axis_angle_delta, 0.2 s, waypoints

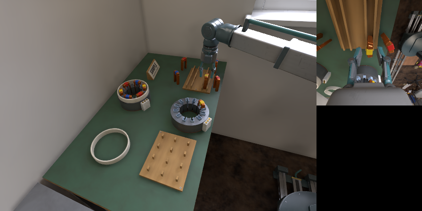R 755 -319 96, 0 0 -100, -100 -6 0, 40. Base. Camera 664 434 620, 33 -63 -70, -92 -38 -9

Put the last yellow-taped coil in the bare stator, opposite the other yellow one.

position: 0.0 0.0 -0.4; rotation: -0.05 -0.12 0.99 0.3
base: 0.0 0.0 0.0
